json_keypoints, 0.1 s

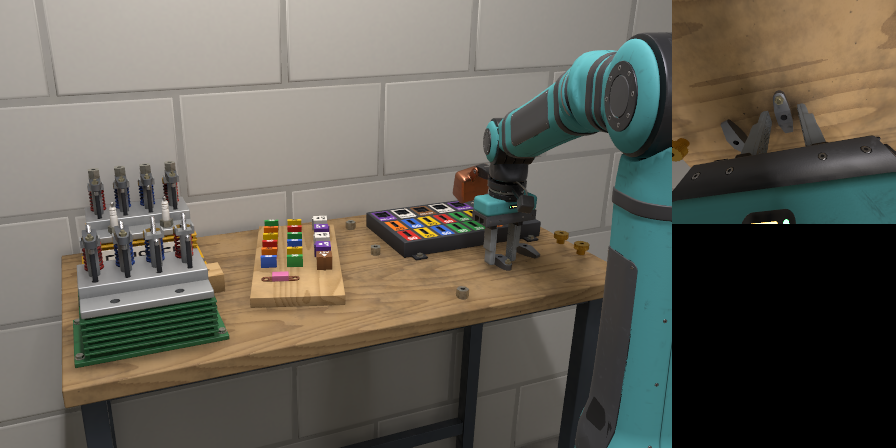R 549 -245 19, 0 1 -100, 12 99 1, 38. Base. Camera -335 613 531, 82 -46 -35, -49 -87 0
{"arm": {"points": [549.1, -246.0, 138.5, 546.1, -273.9, 18.4, 552.7, -216.7, 18.7]}, "base": [0.0, 0.0, 0.000]}

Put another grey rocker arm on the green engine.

{"arm": {"points": [549.0, -246.6, 138.5, 548.0, -256.8, 18.4, 550.5, -235.0, 18.5]}, "base": [-0.2, 0.1, 0.000]}
